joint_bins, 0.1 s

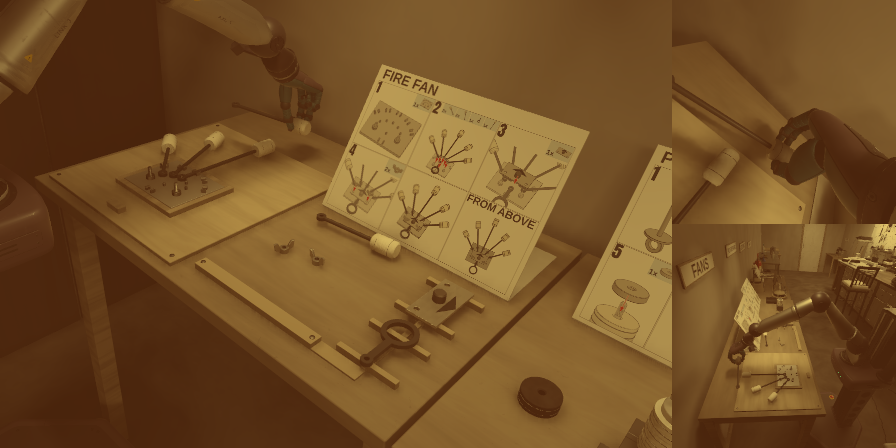R joints 6 48 2 71 7 24 -18, 737 -36 92, 0 -6 -100, 99 11 -1, 26, tips 15 25 124, 24 66 126, 7 66 125, -9 41 57, -21 41 52. Torso joints 666. Base. Camera -189 -896 612, 67 52 -53, 65 -76 7

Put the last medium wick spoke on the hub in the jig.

148 129 149 133 130 135 97 29 128 127 128 128 128 128 128 128 128 128 128 128 128 128 128 128 128 128 128
